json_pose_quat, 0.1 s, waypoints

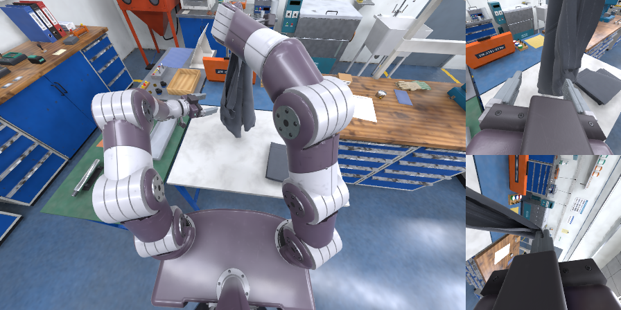R 646 4 1492, 94 -14 -32, 34 35 87, 3. L 605 144 1222, 67 -66 -33, -74 -64 -20, 85. Base. Camera 14 5 1693, 55 3 -84, 5 -100 0
{"right": {"position": [0.646, 0.004, 1.492], "rotation": [0.510, 0.494, 0.643, 0.285], "gripper": 0.003}, "left": {"position": [0.605, 0.144, 1.222], "rotation": [0.161, 0.717, -0.392, 0.554], "gripper": 0.085}, "base": [0.000, 0.000, 0.000]}

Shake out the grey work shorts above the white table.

{"right": {"position": [0.646, 0.004, 1.493], "rotation": [0.508, 0.498, 0.640, 0.290], "gripper": 0.001}, "left": {"rotation": [0.160, 0.716, -0.392, 0.555]}}
